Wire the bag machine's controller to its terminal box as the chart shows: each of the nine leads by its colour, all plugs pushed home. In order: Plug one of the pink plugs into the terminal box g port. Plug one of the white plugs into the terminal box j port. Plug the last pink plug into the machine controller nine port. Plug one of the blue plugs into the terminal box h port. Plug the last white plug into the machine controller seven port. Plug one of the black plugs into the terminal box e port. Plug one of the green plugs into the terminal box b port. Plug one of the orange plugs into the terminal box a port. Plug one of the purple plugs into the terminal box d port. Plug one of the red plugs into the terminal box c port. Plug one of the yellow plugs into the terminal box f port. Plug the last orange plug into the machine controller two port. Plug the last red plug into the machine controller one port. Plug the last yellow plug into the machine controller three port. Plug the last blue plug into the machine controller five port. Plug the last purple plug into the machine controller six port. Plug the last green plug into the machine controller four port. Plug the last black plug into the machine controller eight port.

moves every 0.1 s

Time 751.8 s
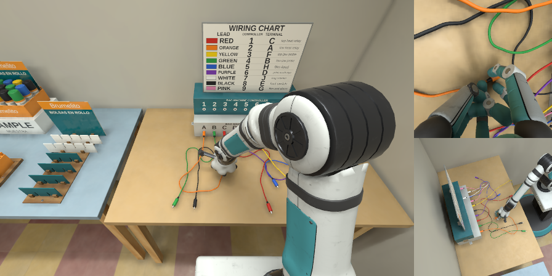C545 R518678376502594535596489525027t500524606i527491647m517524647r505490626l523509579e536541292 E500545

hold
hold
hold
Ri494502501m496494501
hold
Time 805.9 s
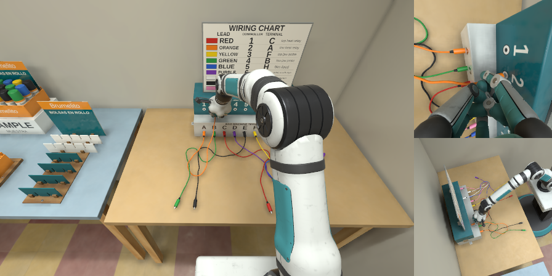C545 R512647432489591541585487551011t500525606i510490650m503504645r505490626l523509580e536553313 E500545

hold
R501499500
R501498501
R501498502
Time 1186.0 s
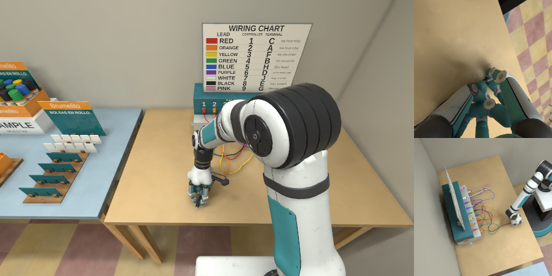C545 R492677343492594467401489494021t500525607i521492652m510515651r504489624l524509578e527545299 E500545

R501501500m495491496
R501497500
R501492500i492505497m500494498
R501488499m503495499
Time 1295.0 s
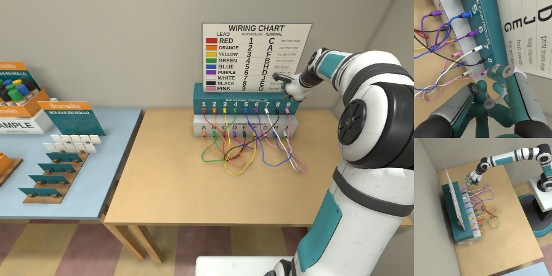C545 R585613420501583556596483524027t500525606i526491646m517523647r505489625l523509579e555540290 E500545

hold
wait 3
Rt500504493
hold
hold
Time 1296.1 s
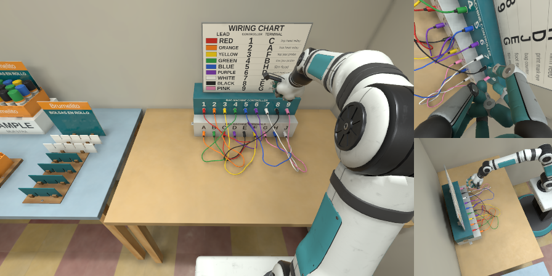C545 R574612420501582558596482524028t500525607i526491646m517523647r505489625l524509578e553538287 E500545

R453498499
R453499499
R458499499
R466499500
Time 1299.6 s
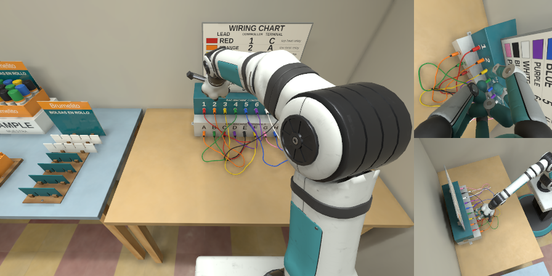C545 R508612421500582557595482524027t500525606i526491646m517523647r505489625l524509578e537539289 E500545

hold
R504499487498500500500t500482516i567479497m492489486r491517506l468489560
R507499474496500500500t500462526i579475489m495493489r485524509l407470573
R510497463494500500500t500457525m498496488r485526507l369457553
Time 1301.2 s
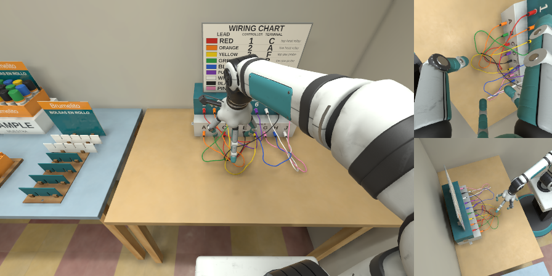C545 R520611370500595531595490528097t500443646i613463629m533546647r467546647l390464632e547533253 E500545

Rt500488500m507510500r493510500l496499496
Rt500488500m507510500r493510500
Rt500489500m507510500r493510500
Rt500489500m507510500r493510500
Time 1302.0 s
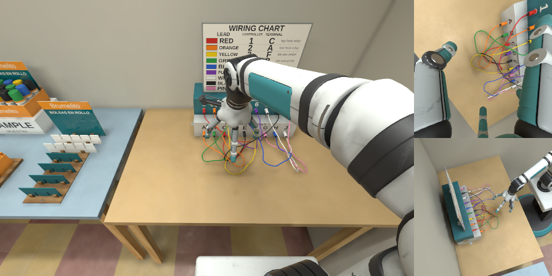C545 R520611370501595531595490528156t500415647i613463629m551570647r450570647l392465633e547533254 E500545

Rl498499498
Rt500496500l496498496
Rl497499498
hold
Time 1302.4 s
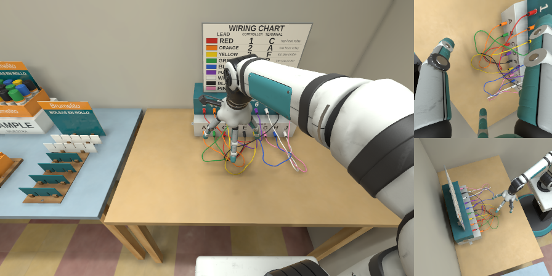C545 R520611370501595531595490528158t500410647i613463629m553573647r447573647l390464632e547533254 E500545

Rl496499496
hold
hold
hold
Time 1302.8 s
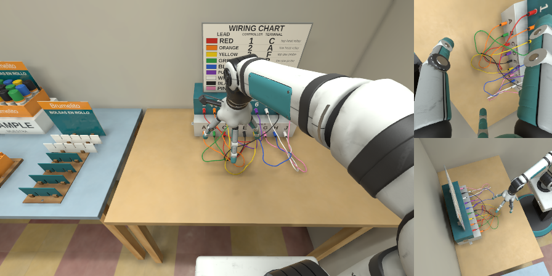C545 R520611370501595531595490528158t500410647i613463629m553573647r447573647l388463629e547533254 E500545

hold
hold
hold
hold
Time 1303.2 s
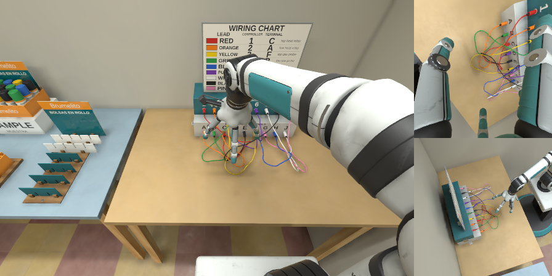C545 R520611370501595531595490528158t500410647i613463629m553573647r447573647l387463629e547533254 E500545

hold
hold
hold
hold
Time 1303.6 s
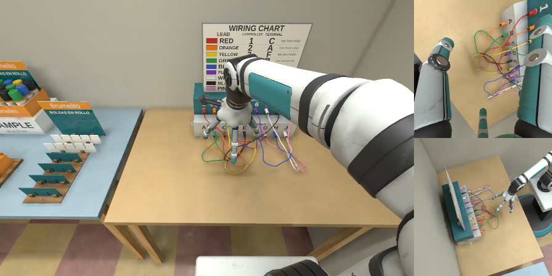C545 R520611370501595531595490528158t500410647i613463629m553573647r447573647l387463629e547533254 E500545

done
